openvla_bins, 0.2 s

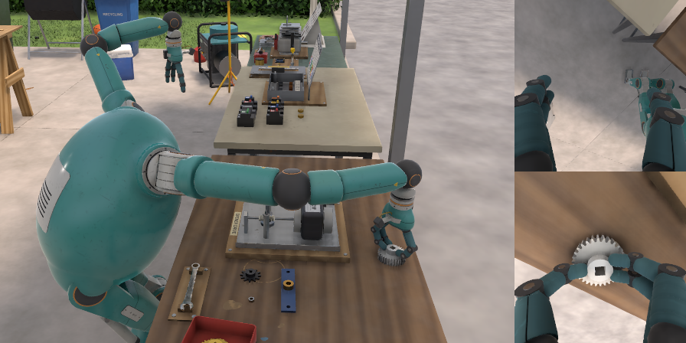R 356 212 1411, -4 88 48, -59 -40 70, 24, tips 0 -23 129, 12 18 130, -12 19 130. L -313 -341 2059, 0 90 44, 46 39 -80, 126, tips 0 75 145, 12 -74 147, -12 -74 147. Base. Camera 829, 0 -90 -44

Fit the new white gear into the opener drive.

128 128 128 128 128 128 18 128 129 128 128 126 127 128 127 128 128 128 128 128 128 128 255 128 128 128 128 128 128 128 128 128 128 128 128
